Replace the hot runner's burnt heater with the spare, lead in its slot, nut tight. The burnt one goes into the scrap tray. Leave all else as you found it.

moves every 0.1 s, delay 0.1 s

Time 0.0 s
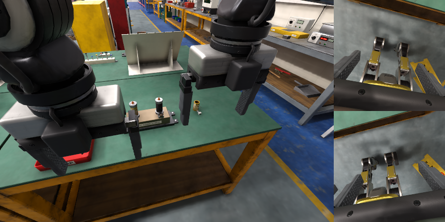C541 R521550301500600500597500523110e592506299 L470558282500600500597500523110e399506272

hold
B505500499
B518500497
B534500494
B546500491
B552499490
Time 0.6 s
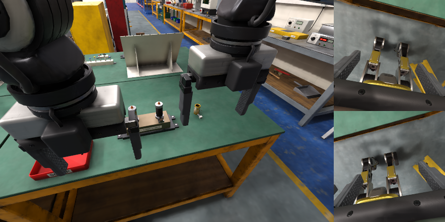C541 R521550301500600500597500523110e592506299 L470558282500600500597500523110e399506272

B550499491
B542500492
B528500494
B512500498
hold
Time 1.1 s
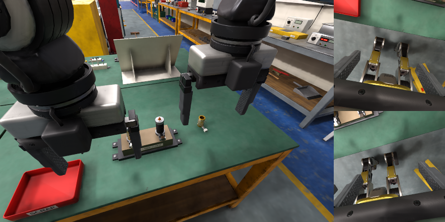C541 R521550301500600500597500523110e592506298 L470558282500600500597500523110e399506271

hold
hold
hold
hold
hold
R499501502500505500460 L496502504500500500460
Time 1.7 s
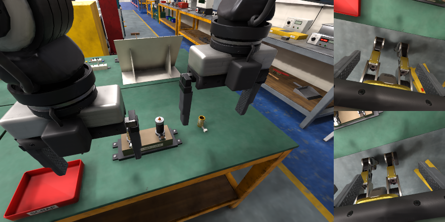C541 R521550301500600500597500523110e592506299 L470558282500600500597500523110e399507272

R498503504500512500460 L491505510500500500460
R495505507500523500460 L483510518500500500460
R493507510500533500478 L476514526500500500480
R492508512500540500500e493494502 L470517533
R491509513500544500500e492493502 L466520537
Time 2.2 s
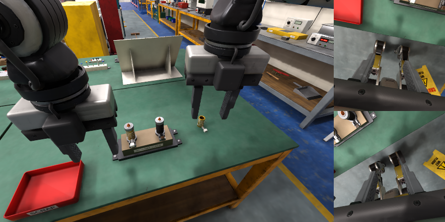C541 R519552305500600500598500483048e590505300 L462563291500600500597500523050e392514269

R491509514500545500500e491494502 L465521538500501500500
R491510514500546500500e491495503 L465520539
R491510514501546500500e491495503 L465520539
R491510514501546500500e490495503 L466520538
R491509514500545500500e490495503 L469518534
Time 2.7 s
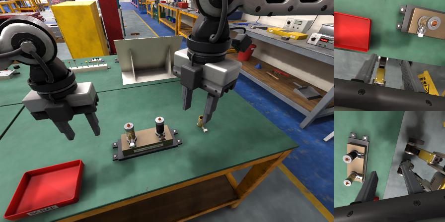C541 R514558312500600500551500414048e584501302 L443574312501600499598500522050e387522267

R491509514500545500500e490495503 L473515530
R492510513501546500500e489495503 L481511522
R491510514501546500500e489495503 L489507513
R491509514500546500500e488495503 L495502506
R491509513500546500500e488495503
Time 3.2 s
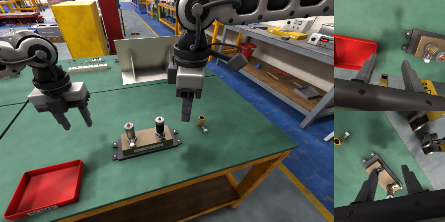C541 R509563320501600500469500405048e578499304 L432580324501600499598500522050e387525268

R491509513501546500500e488496503
R491509514501546500500e487496503
R492510514500545500500e486496502
R491510514500545500500e486496502
R491509514501546500500e485496502
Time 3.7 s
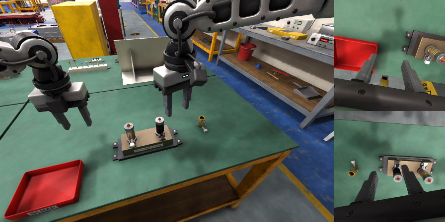C541 R505568328501600500408500462048e570497305 L432580324500600500598500522050e387525268

R491509513501546500500e485496502
R491510513500546500500e484497502
R491510514500546500500
R491510514500546500500
R491509514501545500500e488506505
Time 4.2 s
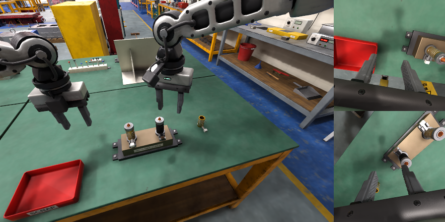C541 R500573335501600500411501546048e561496307 L432580324500600500598500522050e387525268

R492509514501545500500e489508506
R492510514500545500500e489509506
R492509512500543500500e490509506
R492508511501537500500
R495506508501527500500
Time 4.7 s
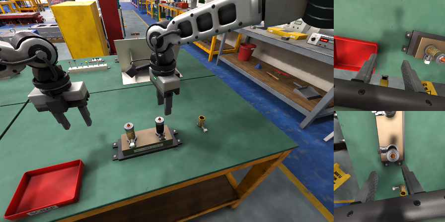C541 R495579342501600500473500596048e554500310 L432580324500600500598500522050e387525268

R497503505500517501500
R499501502500508501500
hold
R500500500
hold
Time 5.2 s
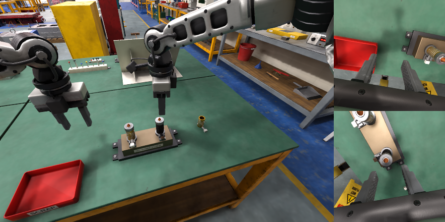C541 R494580344500600500495500600048e553501310 L432580324500600500598500522050e387525268

R499501500
R497507498
R496515496
R495523496
R496527497
R497525498
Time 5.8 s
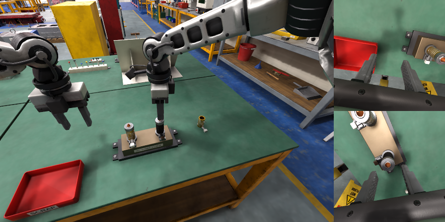C541 R492587343500600500494500600048e550504312 L432580324500600500598500522050e387525268

R499519500
R500510500
R500503500
hold
hold
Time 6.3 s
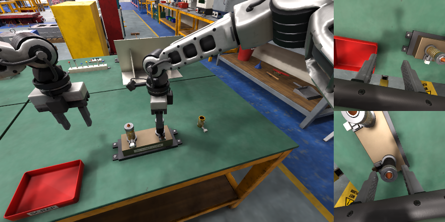C541 R492594343500600500494500600048e549507313 L432580324500600500598500522050e387525268

R500500500500500499460
R500500500500500499460
R500500500500500500460
hold
R500500501500488500500
R500500501500465500500
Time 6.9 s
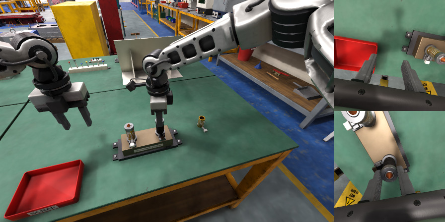C541 R492594343501600500492500600030e549507313 L432580324500600500598500522050e387525268

R500500500500449500500
R500500500500444500500
R500500500499443500500
R500500500499443500500
R500500500499444500500
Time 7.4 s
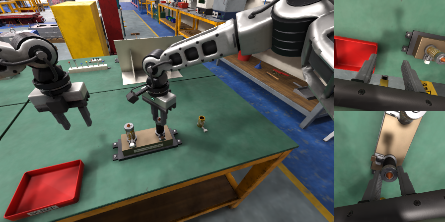C541 R492594343500600500414500551030e553513315 L432580324500600500598500522050e387525268

R500500500500444500500e504505501
R500500500500443500500
R500500500500443500500
R500500500500443500500
R500500500500443500500
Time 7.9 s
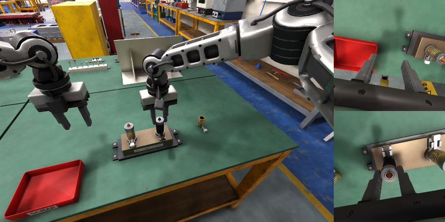C541 R492594342500600500413500451030e555517316 L432580324500600500598500522050e387525268

R500500500499443500500
R500500500499444500500e501505501
R500500500500444500500
R500500500500443500500
R500500500499443500500
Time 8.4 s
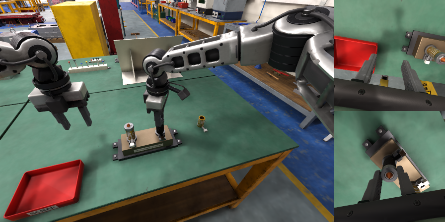C541 R492594343500600500501500400030e556520316 L432580324500600500598500522050e387525268

R500500500499443500500
R500500500499443500500e501502500
R500500500499444500500
R500500500500444499500
R500500500500443499500
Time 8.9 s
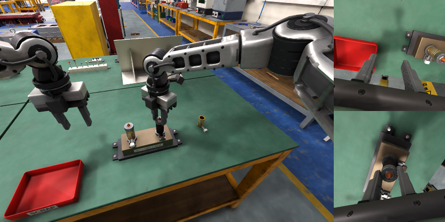C541 R492594343500600500587500451030e557522317 L432580324500600500598500522050e387525268

R500500500499443499500
R500500500499443499500
R500500500500443500500
R500500500500443500500e500500500
R500500500500456500500
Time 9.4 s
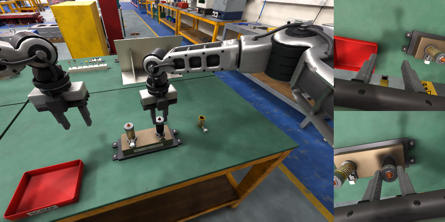C541 R492594343500600500579500562030e558525317 L432580324500600500598500522050e387525268

R500500500500479500500
hold
hold
R500500500500511500510
R500500500500525500509
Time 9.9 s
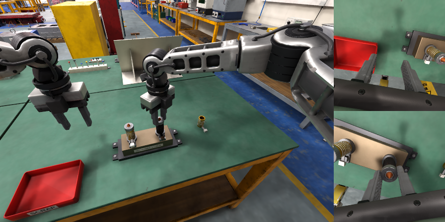C541 R492594343500600500570500571031e558525317 L432580324500600500598500522050e387525268

R500500500500541500500
R500500500500553500500
R500500500500558500500
R500500500500558500500e499493499
R500500500500558500500
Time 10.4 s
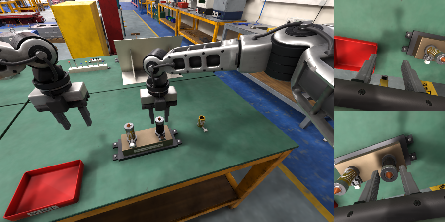C541 R492594343500600500600500496039e557523317 L432580324500600500598500522050e387525268

R500499500500559500500
R499500500500559500500
R499500500500559500500
R500500500500559499500
R501500500500559499500e496492499
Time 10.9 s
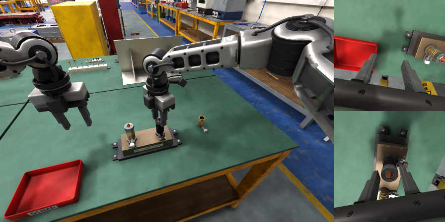C541 R492594343500600500531499405039e556521317 L432580324500600500598500522050e387525268

R500500500501559500500
R500500500501559500500
R500500499500558500500
R500500500500558500500
R500500500500559500500e496491498
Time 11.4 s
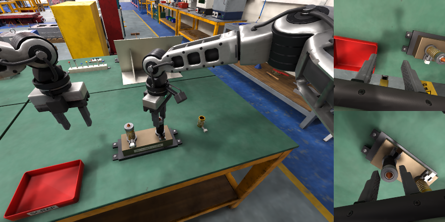C541 R492594342500600500438500422039e555518316 L432580324500600500598500522050e387525268

R500500500500559500500
R500499500501559500500
R500500500500559500500
R500500500500559500500
R500500500500559499500
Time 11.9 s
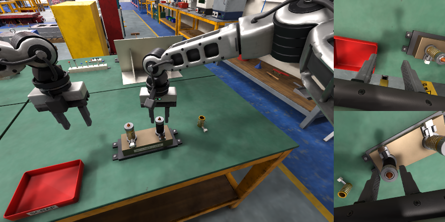C541 R492594343500600500402500520039e553513315 L432580324500600500598500522050e387525268

R500500500500558499500e493489497
R500500501501558500500
R500500500501559500500
R500500499500555500500
R500500500500534500500
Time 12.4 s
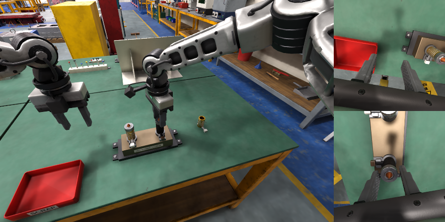C541 R492594342501600500482500598039e550508313 L432580324500600500598500522050e387525268

R500500501500512500500
R500500500
R500500500500500500500
hold
R500500500500500500461
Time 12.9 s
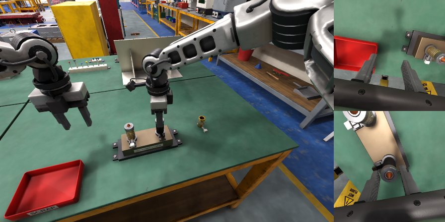C541 R492594343501600500493500600039e549508313 L432580324500600500598500522050e387525268

hold
hold
hold
R500500500500496500500
R500500500500476500500
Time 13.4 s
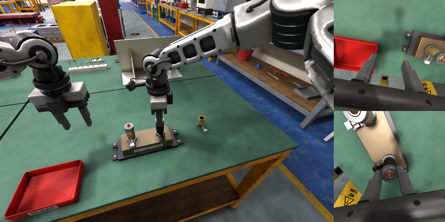C541 R492594343501600500486500599031e550508313 L432580324500600500598500522050e387525268

R500500500500455500500
R500500500500446500500
R500500500500444500500
R500500500499444500500e504507502
R500500500499444500500
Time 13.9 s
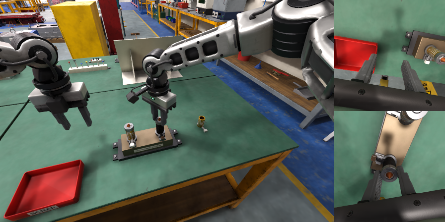C541 R492594342500600500414500550031e553512315 L432580324500600500598500522050e387525268

R500500500500443500500
R500500500500443500500
R500500500500443500500
R500500500499444500500
R500500500499444500500e501505501
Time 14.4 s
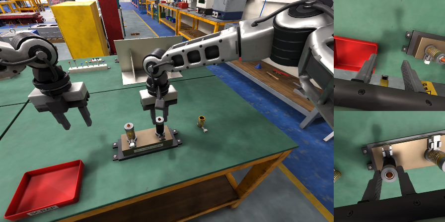C541 R492594342500600500414500449031e555517316 L432580324500600500598500522050e387525268

R500500500500443500500
R500500500500443500500
R500500500500443500500
R500500500500443500500
R500500500500444500500
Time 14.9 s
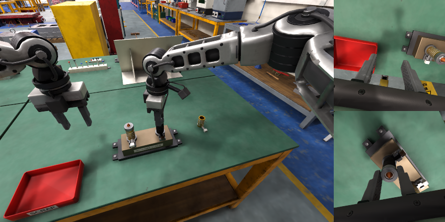C541 R492594343501600500502500400031e556520316 L432580324500600500598500522050e387525268

R499500500500444500500e500504501
R499500500499443500500
R500500500499443500500
R500500500499444500500
R500500500499444500500e501502500
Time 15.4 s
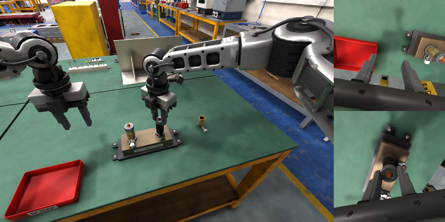C541 R492594343500600500588500452031e557523317 L432580324500600500598500522050e387525268

R500500500500443500500
R500500500500443500500
R500500500500443500500
R500500500500443500500
R500500500500448500500
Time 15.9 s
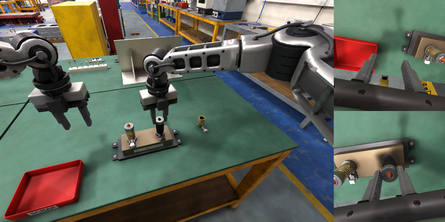C541 R492594343500600500584500554031e558525317 L432580324500600500598500522050e387525268

R500500500500467500500
hold
hold
hold
R500500500500511500510
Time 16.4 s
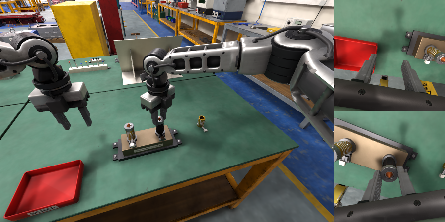C541 R492594343500600500565500576031e558526317 L432580324500600500598500522050e387525268

R500500500500525500508e497495500
R500500500500541500500
R500500500500552500500
R500500500500557500500
R500500500500559500500
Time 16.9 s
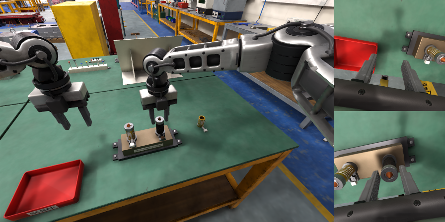C541 R492594343500600500600500508039e558524317 L432580324500600500598500522050e387525268

R500500500500559500500e498493499
R500500500500559500500
R500499500500559500500
R499499500500559500500
R500500500500559500500
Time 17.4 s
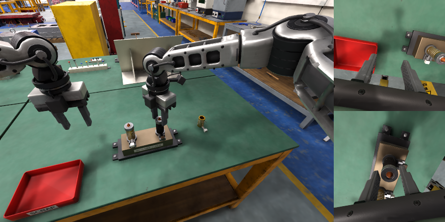C541 R492593343500600500542500409039e557521317 L432580324500600500598500522050e387525268

R500501500500559500500
R500500500500559500500e498493499
R500500500500559500500
R500500500500559500500
R500500500500559500500e497491498
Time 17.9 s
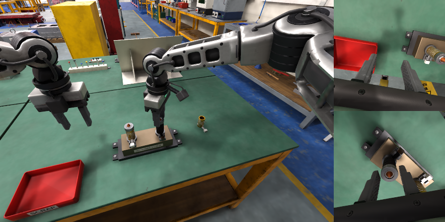C541 R492594343500600500447500415039e556518316 L432580324500600500598500522050e387525268

R500499500500559500500
R500500499500558499500
R500500500500558499500
R500500500500559500500
R500500500500559500500
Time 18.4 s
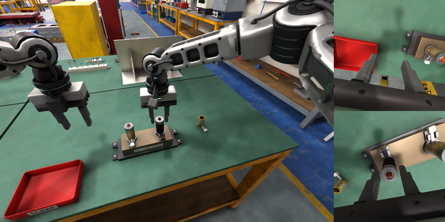C541 R492593342500600500402500520039e554514315 L432580324500600500598500522050e387525268

R500500500500559500500
R500500500500559499500e492489497
R500500500500559499500
R500500500501559500500
R500500500501555500500
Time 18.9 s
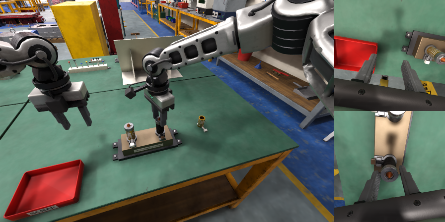C541 R492594342500600500473500596039e551509314 L432580324500600500598500522050e387525268

R500500500500534500500
R500499501500512500500
R500500500
hold
hold
hold
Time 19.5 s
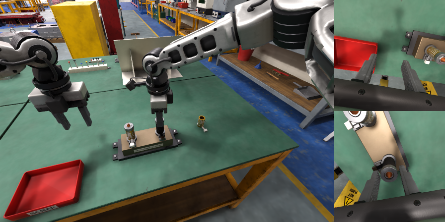C541 R492593343500600500493500600039e550507313 L432580324500600500598500522050e387525268

R500500500500500500461
hold
hold
hold
R500500500500487500500
R500500500500465500500
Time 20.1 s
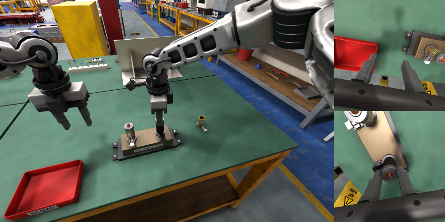C541 R492593343500600500485500599030e550508313 L432580324500600500598500522050e387525268

R500500500500449500500
R500500500499444500500
R500500500499444500500
R500500500500444500500e504506502
R500500500500444500500
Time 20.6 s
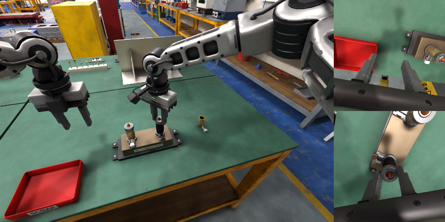C541 R492594342500600500409500541030e553513315 L432580324500600500598500522050e387525268

R500500500500443500500
R500500500500443500500
R500500500500444500500
R500500500500444500500
R500500500499443500500
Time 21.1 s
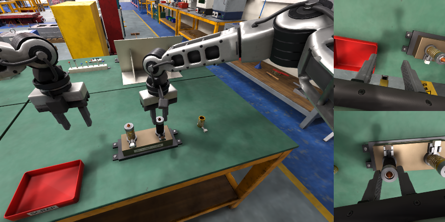C541 R492594342500600500426500432030e555517316 L432580324500600500598500522050e387525268

R500500500499443500500e500505501
R500500500500443500500
R500500500500443501500
R500500500499444500500
R499500500500444500500
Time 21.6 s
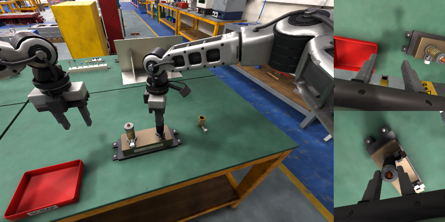C541 R492593343501600500523500403030e557520317 L432580324500600500598500522050e387525268

R499500500500443500500e502503500
R500500500499443500500
R500500499499444500500
R500500499499444500500
R500500499499443500500
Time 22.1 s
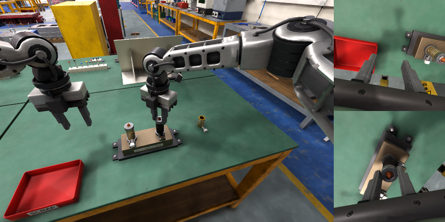C541 R492593343500600500596500472030e557523317 L432580324500600500598500522050e387525268

R500500499500443500500e501501500
R500500499500443500500
R500500499499443500500
R500500499499444500500
R500500499500456500500
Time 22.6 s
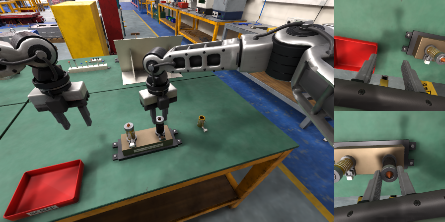C541 R492593343500600500578500562030e558525317 L432580324500600500598500522050e387525268

R500500499500478500500
hold
hold
R500500500499512500510
R500500499499526500508
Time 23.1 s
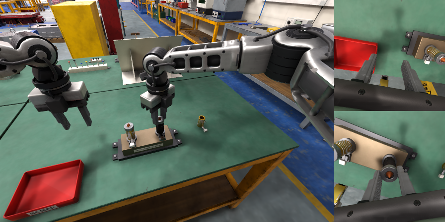C541 R492593342500600500573500568040e558525317 L432580324500600500598500522050e387525268

R500500500500541500500e498495500
R500500500500553500500
R500500500500558500500
R500500500500559500500
R500499501500559499500e498494499
